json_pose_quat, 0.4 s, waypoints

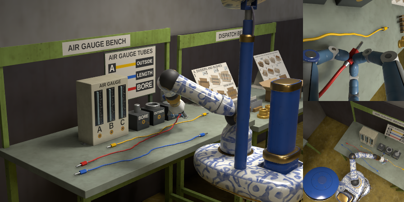R 570 -223 933, 31 -68 -67, -66 -66 36, 11, tips 0 -17 133, 6 3 131, -14 9 133. Base. Camera -986 1685 1671, 66 -71 -26, -73 -68 0
{"arm": {"position": [0.570, -0.223, 0.933], "rotation": [0.298, 0.867, -0.288, 0.275], "gripper": 0.011, "thumb": [0.000, -0.017, 0.133], "index": [0.006, 0.003, 0.131], "middle": [-0.014, 0.009, 0.133]}, "base": [0.000, 0.000, 0.000]}

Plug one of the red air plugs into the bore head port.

{"arm": {"position": [0.575, -0.196, 0.941], "rotation": [0.262, 0.895, -0.156, 0.325], "gripper": 0.000, "thumb": [0.000, -0.010, 0.128], "index": [0.003, 0.002, 0.129], "middle": [-0.005, 0.002, 0.125]}}
